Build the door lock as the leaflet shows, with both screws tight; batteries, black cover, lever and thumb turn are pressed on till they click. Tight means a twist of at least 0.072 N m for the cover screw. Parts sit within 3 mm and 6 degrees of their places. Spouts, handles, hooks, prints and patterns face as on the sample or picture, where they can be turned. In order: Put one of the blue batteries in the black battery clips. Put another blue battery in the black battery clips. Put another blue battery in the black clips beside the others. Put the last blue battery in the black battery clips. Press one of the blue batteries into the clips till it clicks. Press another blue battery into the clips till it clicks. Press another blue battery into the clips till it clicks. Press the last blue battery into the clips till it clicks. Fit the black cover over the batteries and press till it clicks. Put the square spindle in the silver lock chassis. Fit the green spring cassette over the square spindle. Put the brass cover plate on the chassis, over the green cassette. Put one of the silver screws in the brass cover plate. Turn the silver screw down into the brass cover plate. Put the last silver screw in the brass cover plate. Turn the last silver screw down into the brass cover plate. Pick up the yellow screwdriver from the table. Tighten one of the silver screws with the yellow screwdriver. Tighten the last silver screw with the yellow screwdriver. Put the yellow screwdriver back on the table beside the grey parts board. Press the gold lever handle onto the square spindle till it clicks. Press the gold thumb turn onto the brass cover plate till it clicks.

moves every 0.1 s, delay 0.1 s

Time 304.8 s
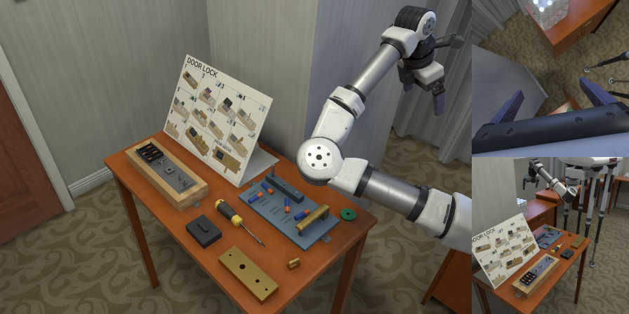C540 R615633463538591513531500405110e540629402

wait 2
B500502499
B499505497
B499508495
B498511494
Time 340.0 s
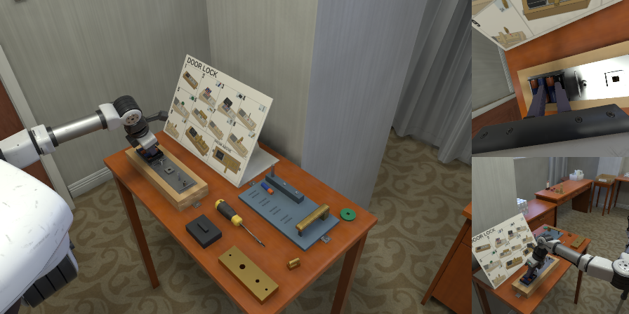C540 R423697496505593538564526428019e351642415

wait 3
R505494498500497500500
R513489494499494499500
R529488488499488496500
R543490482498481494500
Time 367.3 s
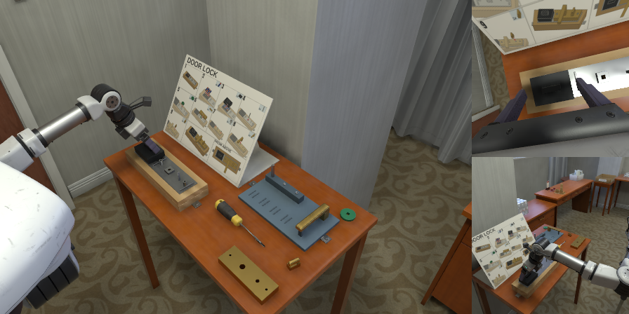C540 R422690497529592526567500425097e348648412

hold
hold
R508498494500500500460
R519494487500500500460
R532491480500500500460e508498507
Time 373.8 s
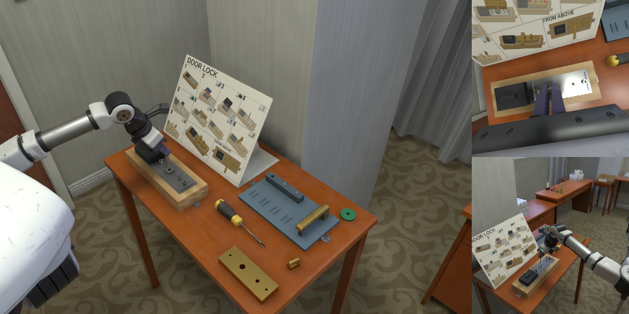C540 R441682476533590530567500426007e347646411

R500505500
R500510500500501500500
R500511500
R500509500
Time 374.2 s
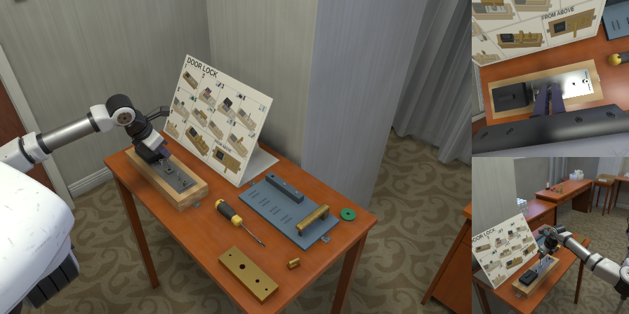C540 R441685476533590529567500425007e346647411

R500506500
hold
hold
R500498500
R501492500
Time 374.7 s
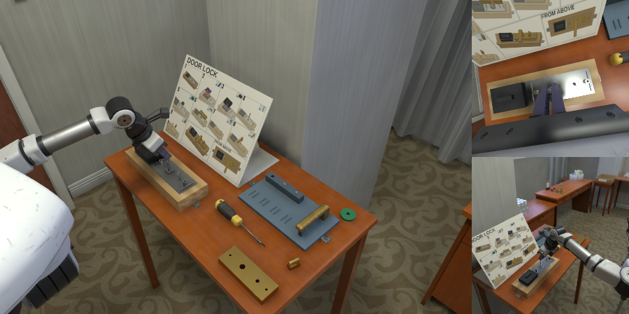C540 R441686476533589530567500425007e346648410

R501491501
R500495500
hold
hold
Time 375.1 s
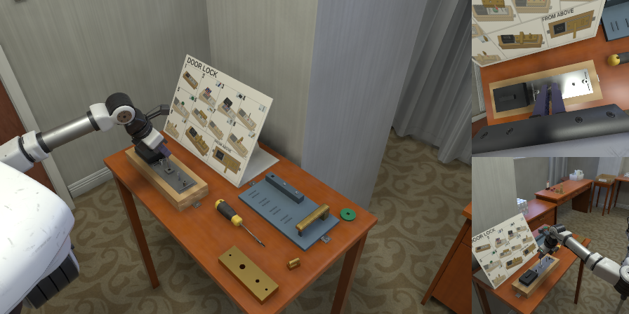C540 R441683476533590529567500425007e347647411

R499504500
R499507499
R499509499
R499508500
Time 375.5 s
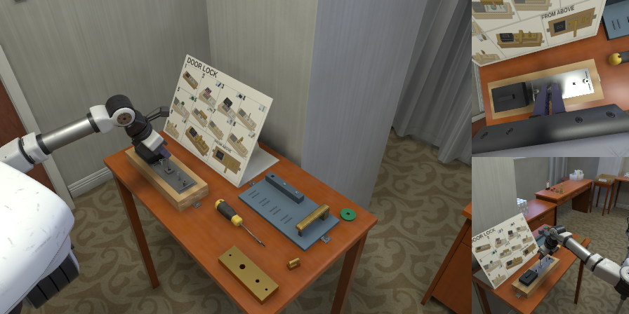C540 R441685476533590530567500425007e346647411

R500505500
hold
hold
hold
R500507500
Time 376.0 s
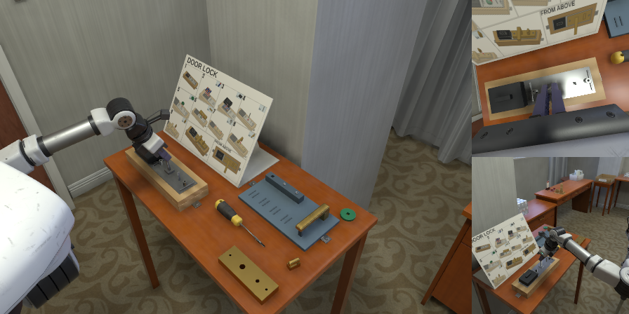C540 R441687476533590529567500425007e346649410

R500514500
R500515500
R500512500
hold
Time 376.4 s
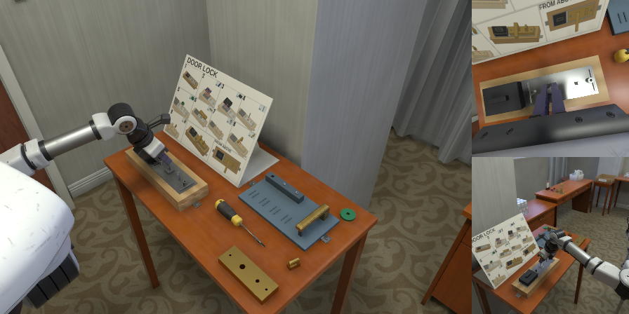C540 R441692476533590529567500425007e346651410

R500505500
hold
hold
R500502501499500501500
R501500501
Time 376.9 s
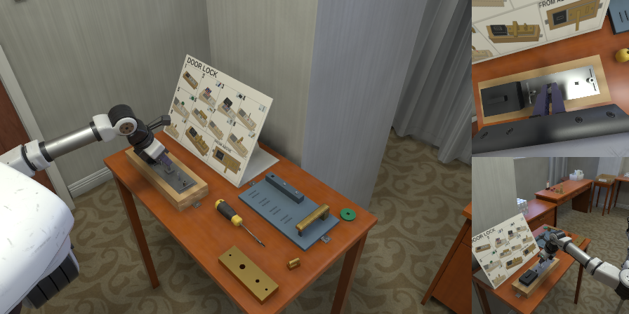C540 R441692476533590529567500425007e346651410

R501498501499500502500
hold
R500502500
R500504500
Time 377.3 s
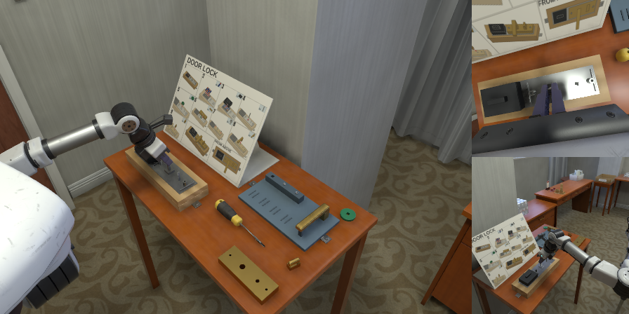C540 R441692476531591528567500425007e347650411

R500503500
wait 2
R500501500500500500540
R500500500500500500540
R500500500500500500540
R500500500500500500540
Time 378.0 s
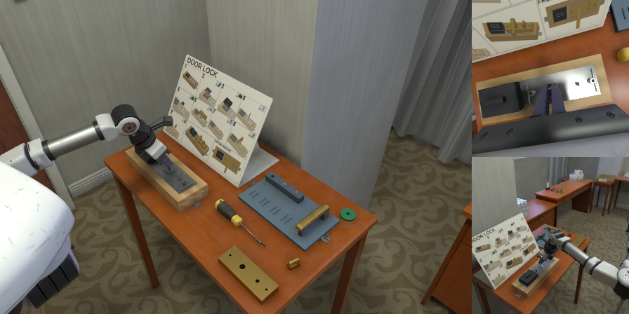C540 R441693476531591528567500425007e347650411

R500500500500500500540
R500500500500500500538
hold
hold
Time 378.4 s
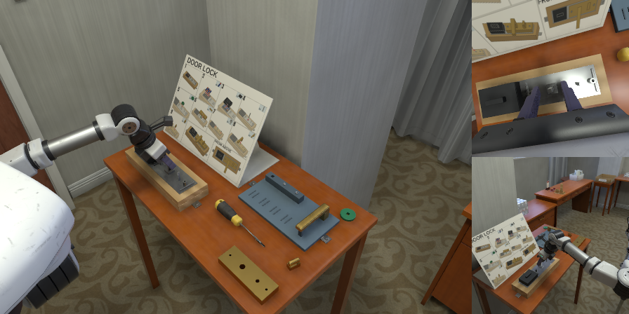C540 R441693476531591528567500425046e347650411

hold
hold
hold
hold
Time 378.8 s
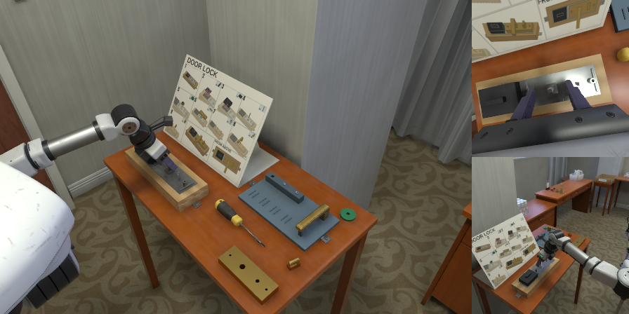C540 R441693476531591528567500425057e347650411

hold
hold
R501491500
R503482499
R509477497
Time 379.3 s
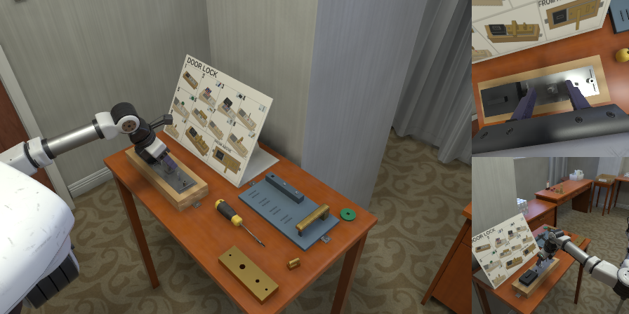C540 R442691476531591528567501425057e347650411

R519478494500499500500
R534482488
R548486483e531491524
R556492481500499500500
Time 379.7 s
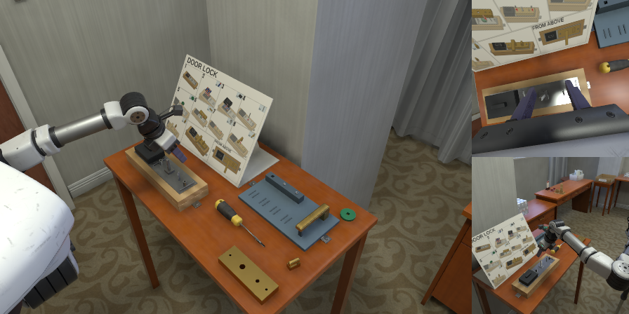C540 R453682472531591528567500426057e352644416

R558497481
R558500480501499499500
R558501480501499499500
R558502480500499499500
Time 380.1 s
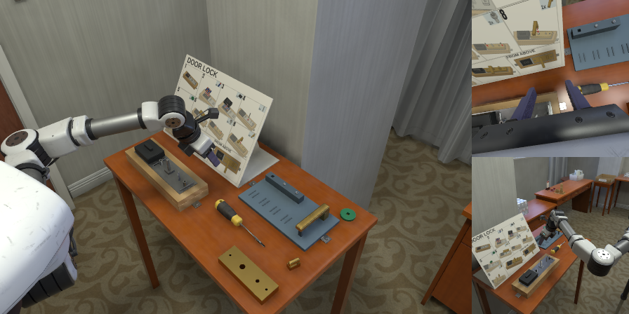C540 R479681465530591529569501427057e370640428

R557504481500499499500
R557505481501499499500
R558506481501499499500
R558508481501499499500
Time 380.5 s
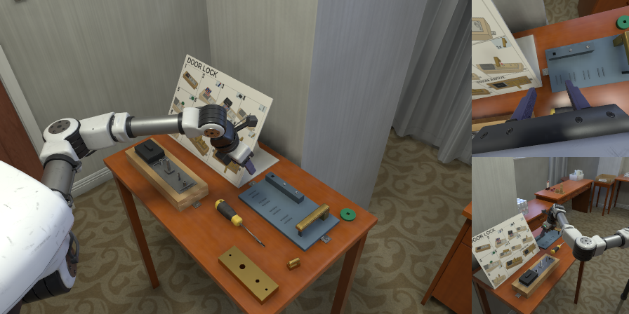C540 R504683457531590530570500428057e393639436

R557509481
R557510481501499499500
R557511481500498499500
R557512481
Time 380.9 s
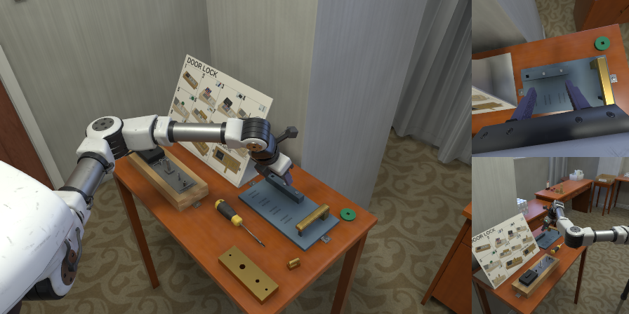C540 R530687449530590532571501430057e418639437

R556514481501499499500
R556517482
R555519482501499499500
R551520483
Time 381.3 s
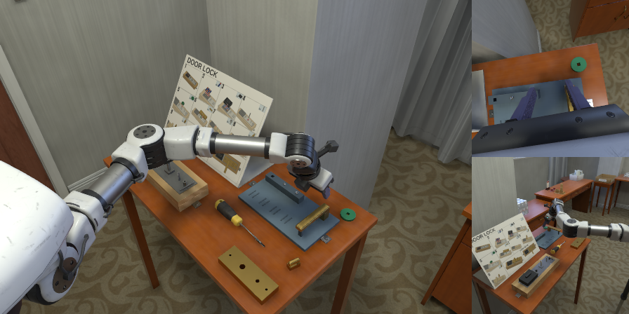C540 R554694442530590533572501431057e443641432

R546519485500499499500
R535516490
R524512494
R512506498501500499500
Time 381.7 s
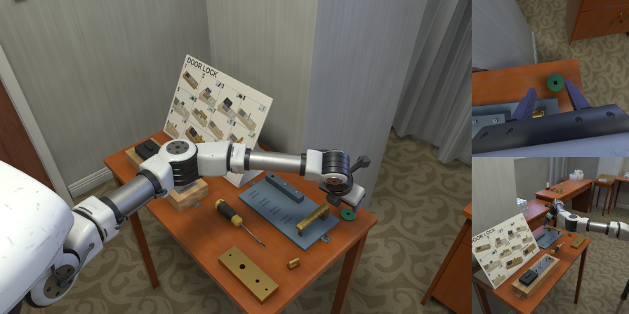C540 R572702436530590533573501432057e463645421

R503502499
hold
hold
hold
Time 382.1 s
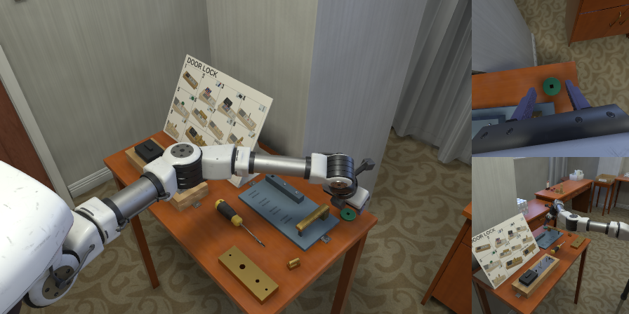C540 R574703436530589534573501432057e465646419

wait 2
R501507502
R503513503
R503518502500501499500
R502518501
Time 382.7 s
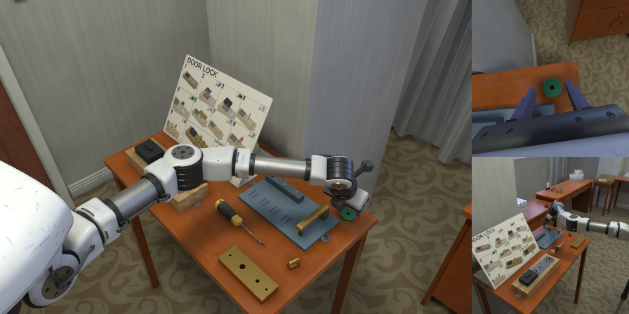C540 R574705437530589534573501432057e466647418

R501515501
R501510501
R501505500
hold
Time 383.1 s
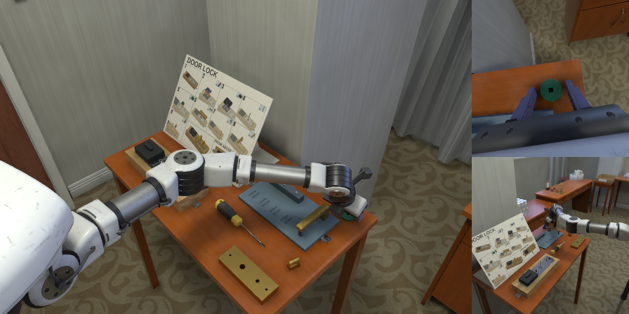C540 R575712437531589534573500431057e466650418

hold
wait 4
R500500500499500500460
R500500500499500500460
R500500500500500500460
